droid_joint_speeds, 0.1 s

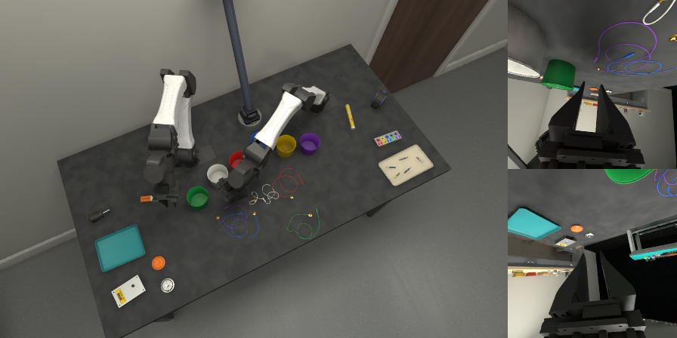R joints -31 -37 127 47 87 -8, 269 -423 965, 61 -30 -73, 40 92 -5, 25. L joints 62 44 64 30 75 -16, 307 -232 867, 7 -69 -72, 99 11 -1, 26. Camera 704 -323 2033, -37 18 -91, 44 90 0

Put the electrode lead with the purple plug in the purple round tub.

[0.00, 0.00, 0.00, 0.00, 0.00, 0.00, 0.66, 0.04, 0.33, -0.30, 0.06, 0.05, 0.01, 0.66]
